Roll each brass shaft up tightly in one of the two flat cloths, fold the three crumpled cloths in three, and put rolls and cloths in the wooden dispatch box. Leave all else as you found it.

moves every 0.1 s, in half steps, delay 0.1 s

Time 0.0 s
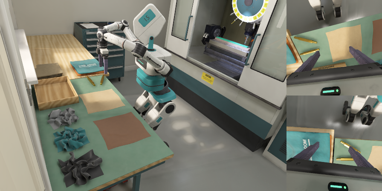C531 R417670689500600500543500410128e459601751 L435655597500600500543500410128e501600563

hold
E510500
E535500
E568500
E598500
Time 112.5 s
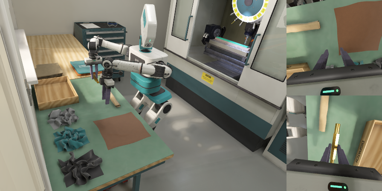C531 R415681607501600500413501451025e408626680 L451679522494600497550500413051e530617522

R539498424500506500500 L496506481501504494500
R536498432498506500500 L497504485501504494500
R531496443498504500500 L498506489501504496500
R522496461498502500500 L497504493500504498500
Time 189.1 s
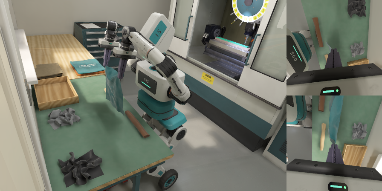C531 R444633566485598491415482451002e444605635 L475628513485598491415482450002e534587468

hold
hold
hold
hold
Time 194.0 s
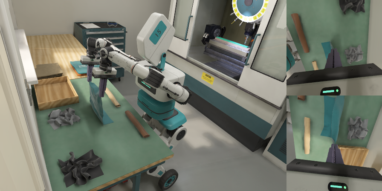C531 R417660554487599493414486451002e435616630 L448655499487599492414485450002e520602465

R471536485 L468536483
R471536485498500499500 L469538484
R471536485 L469536484e485518503
R471534482 L469536481e486516505
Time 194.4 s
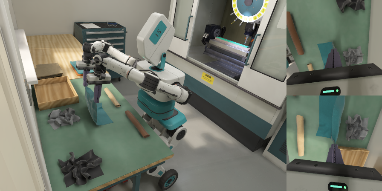C531 R410668550488599493414486451002e433619627 L441664495488599493414486450002e515607466

R471534482 L471536482
R471536482e493504482 L469536481
R471536482 L468536483
R471532482 L468534483
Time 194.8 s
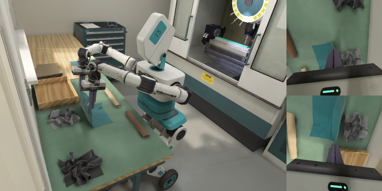C531 R404676547488599493414486451002e431620624 L434672491488599493414486450002e512612467

R474530485 L472532484
R477526487 L477528484
R485518491 L483518489
R491512495 L489510494
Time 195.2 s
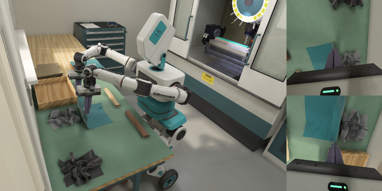C531 R398683543488599493414486451002e429622620 L428679487488599493414486450002e508618469

L496504499
hold
R500500500
hold
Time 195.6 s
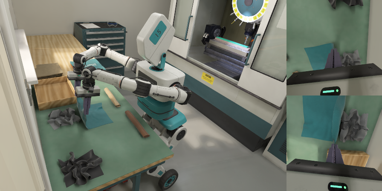C531 R397684543488599492414486451002e429623619 L427680487488599493414486450002e507619469

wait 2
R502502501 L502504501
R504506501 L506508502
R506514502501500498500 L511516506501500498500
R509522505 L517522508
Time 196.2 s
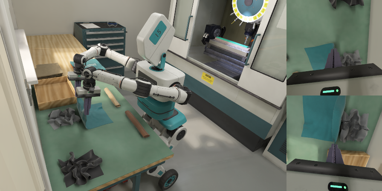C531 R398685543488599493414486451002e429623620 L428681488488599493414486450002e507619469

R509528507501500498500 L518530509501500498500e507502485
R512530507 L520534510e507502485
R511530506501500498500 L519536507502500497500e507508485
R509530505502500497500 L518536506
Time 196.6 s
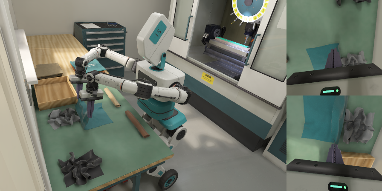C531 R400691545489599494414487451002e428625621 L432688490489599493414487450002e509620465

R509530505501500496500 L516534505502500497500
R508528506501500496500 L515534504502500497500
R506526505502500497500 L513534503502500494500
R506526502502500497500 L509532502
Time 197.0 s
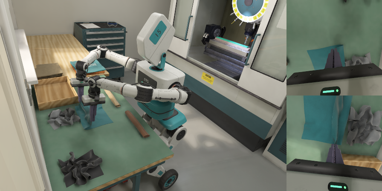C531 R402697546492600495414490451002e428628622 L436696491491600495414490450002e510623462

R504524501502500497500 L506528499502500497500
R502520501502500497500 L506526499502500497500
R502518501502500497500 L503522500502500497500
R502514501 L503518500
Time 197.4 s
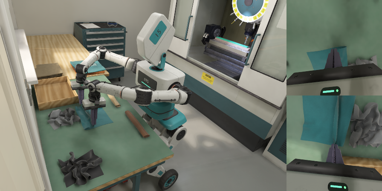C531 R403702546494600497413493450002e427630621 L437702491494600497414493450002e509626461

R500508500500500497500 L501512498501500498500
R500506500 L501508498
hold
hold
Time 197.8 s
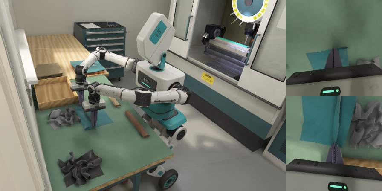C531 R403704546496600497413495450002e427631620 L437704490495600497414495450002e509628461

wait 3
R502500501
R502500501501500498500 L502502501501500498500
R503502502502500497500 L506504502501500496500
R508504503504500495500 L509506505502500494500
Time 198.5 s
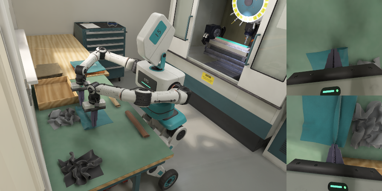C531 R403704546496600497413495450002e427631620 L438704490496600498414495450002e508629461

R508506506504500495500 L509506505
R506506505502500497500 L508508503502500497500
R505504504502500497500 L506508502502500497500
R503504502501500498511 L504508501501500496511
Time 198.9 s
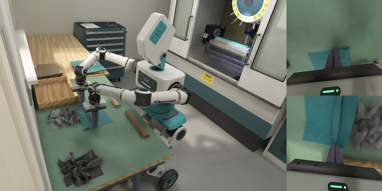C531 R405705547499600499413499450002e427631619 L439705491498600499414498450002e508629461

R500504500
hold
hold
hold
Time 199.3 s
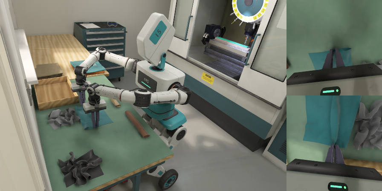C531 R405705547500600500413499450014e427631619 L440706492500600500414500450013e508630461

hold
hold
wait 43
R502500501501500498510 L500500500500500500511
R505498504 L505498504e504492498
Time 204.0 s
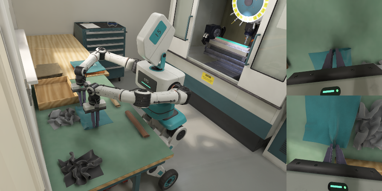C531 R405706547500600500413500450013e427631619 L440706492500600500414500450013e508630461

R509498505500500500522 L511498506500500500522e506490495
R512498507 L514498505e508490493
R512498507500500500511 L512498507500500500516
R511498506 L514498508
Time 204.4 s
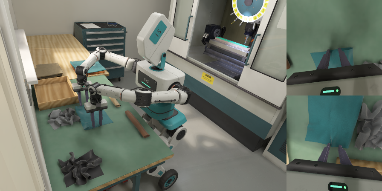C531 R407705549500600500413500450045e427631621 L442706493500600500414500450044e509628461

R511498506 L512498507
R511498509 L512496507
R509498507 L512496507
R506498502
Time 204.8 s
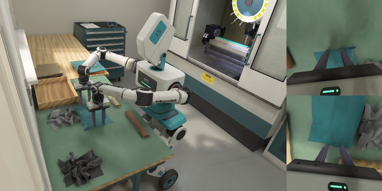C531 R410705550500600500413500450046e427631623 L445705495500600500414500450047e510627459

R503500500 L502502501
hold
hold
R500496500 L500496500
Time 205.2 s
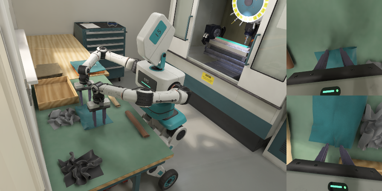C531 R410705550500600500413500450046e428631623 L446705495500600500414500450047e510627459

R500490500 L502492501
R503482500e503488502 L503484502
R509478502500500500503e505486504 L508480503
R527484508e506492515 L520486513
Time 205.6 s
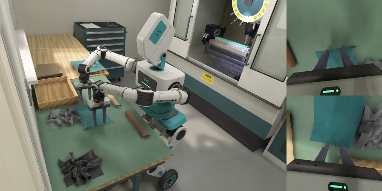C531 R411702550500600500413500450046e428630623 L446703495500600500414500450047e511626459

R546492516499500502500e509498527 L534492524499502502500
R560496521e511500531 L542496530
R563500523499500502500e511502531 L542500530499502502500
R558504522e510500526 L538502527
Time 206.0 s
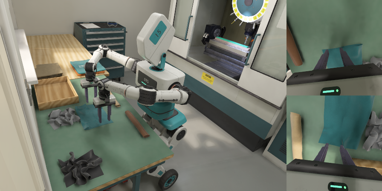C531 R422700554498600499413498450049e430629628 L454701501499600499413498451047e514623457

R552508520e508504522 L534506524500504500500
R543514516 L528510519
R533518513 L521514516
R523516510 L514512511
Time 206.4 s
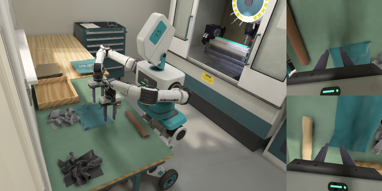C531 R432702558498600499413498450049e432630634 L461703505498600498412497452047e515621455

R512512507 L508508506501502498500
L503504502
hold
hold
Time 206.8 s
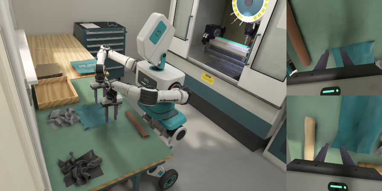C531 R435704559498600499413498450049e432631635 L462704507499600499412498453047e515622455

R500502500500502500500 L500502500
R500504500500504500497 L498504499
R498508499500506500500 L498508499500502500500
R498512499500510500500 L498512499
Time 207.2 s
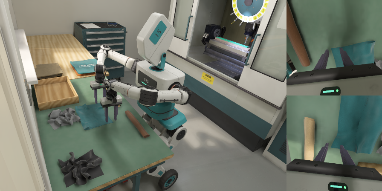C531 R435705559499600499412498452049e432631635 L462705507499600499412498453047e515622455

R498514499500510500500 L498514499
R498512499500506500500 L498512499499502502500
R498508499 L500508497
R498506499499502502500 L501506498
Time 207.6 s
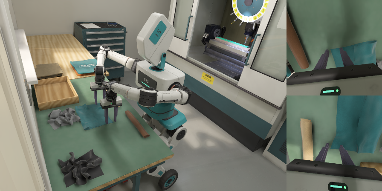C531 R434708559499600499410498457046e432632634 L462708506498600499411498455047e515624455

L500504500
R499502502500500500500 L500504500
hold
hold
R500504500500500500496 L500504500501500498495
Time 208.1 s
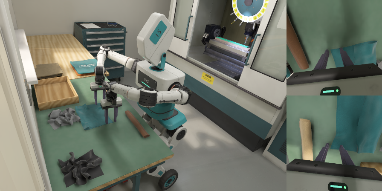C531 R434708559498600499409498458046e432632634 L462708506498600498411497455047e515624455

hold
hold
hold
R502502501501500498494 L502504501500500500494
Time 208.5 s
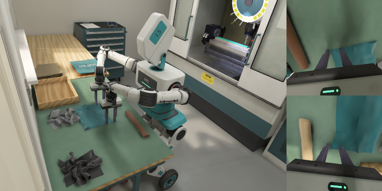C531 R434708559498600498409497458042e432632634 L462708506498600499411498454042e515624455

R500502500 L500504500e500494503
R498504499500500500494 L498504499501500498495
R496504499 L497504498
R496504499501500498496 L497504498500500500495
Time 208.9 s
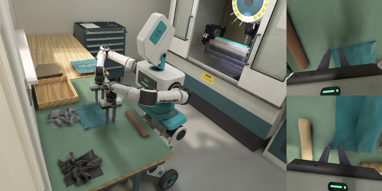C531 R434708559497600498409497458031e432632634 L461708506497600499411497454032e515623455

R494504498 L494504498
R494504498500500500495 L495504496498500499495
R494504498 L492504497
R496504499500500500495 L495504496500500500495
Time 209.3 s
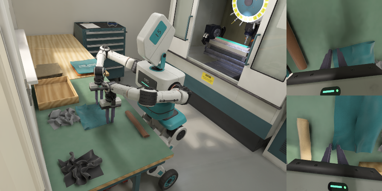C531 R433708558497600499409497458021e431632634 L460708505497600498411497454021e514624455

R492504497 L492504497
R494504498500500500492 L495504496500500500492
R492504497499500502492 L492504497499500502492
R494504498499500502500 L495504496499500502495
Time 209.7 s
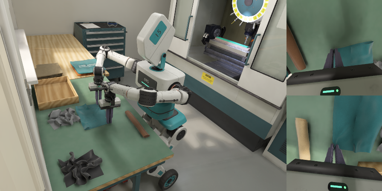C531 R431708558497600498409496458008e431632633 L459708505497600498411496454006e514624456

R491504495498500503500 L492504497499500502500
R489504494499500504500 L489504494498500503500
R491504495 L489504494
R492504497 L492504494
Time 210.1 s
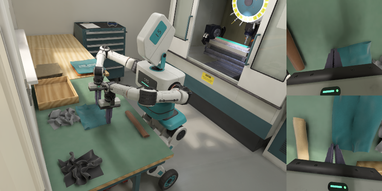C531 R430708557495600498410494458007e431632633 L458708504495600497411494455002e514624456

R492504497
L495504496
hold
hold
hold
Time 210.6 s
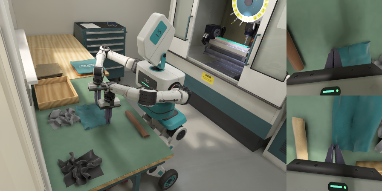C531 R430708557495600498410494458007e431632633 L457708504495600497411494455002e514624456

R497502498 L497502498
R497500498 L497500498
R498496499498500499500 L498496499501498498500
R500490500500498497500 L502492501502498497500
R505488504501496496500 L508488503502498497500
R509490507504496495500 L511488506504496495500
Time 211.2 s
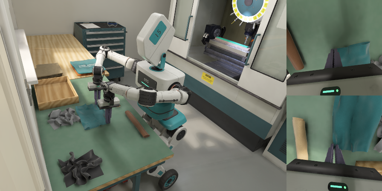C531 R429707557496600497410495457008e431632633 L457707504496600498411496454002e514624456

R513494510504496495500 L517492508502496494500
R515496509502496494500 L520498510502496494500
R516498512504496495500 L521498512504498495500
R514498511504496495500e502494504 L520498510504498495500
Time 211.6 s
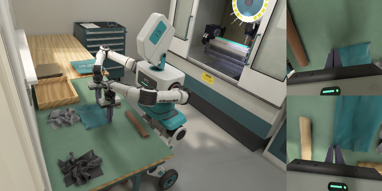C531 R432705558500600499411500454007e432632634 L461705506500600500413500451002e515623455

R514498508e503492502 L518500509
R514500508502498497500 L515500509501498496500
R511502506 L511500506
R505500504 L508500503
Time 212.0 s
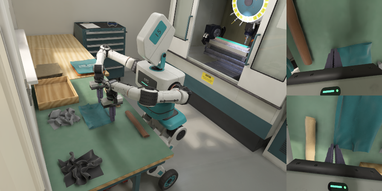C531 R435705561502600502412503452007e432631635 L465705508502600501413503450002e515623455

R502500501
hold
hold
R498496499500498500500 L498496499
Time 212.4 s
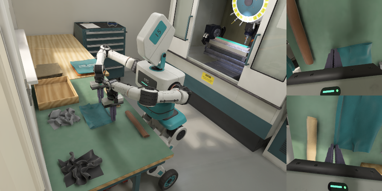C531 R436705561503600502412503452007e432631635 L466705508503600501414503450002e515623455

R497492498 L498492499
R492484497501498498500 L492484497501500498500
R488478496 L488478493502500497500
R482476491501498496495 L485476491502500497500e498492506
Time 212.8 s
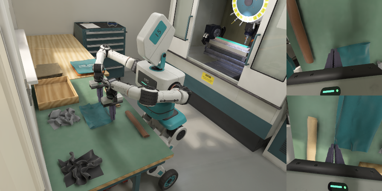C531 R435702560504600502413504451005e432630634 L465702508504600502414504450002e515623455

R477476487502498494500 L480476490502500497500e495492509
R474478485504500495500 L474480485502500494500e491500511
R471484482505500494500 L469484481503500492500e487506513
R466488481505500494500 L466488481505500494500
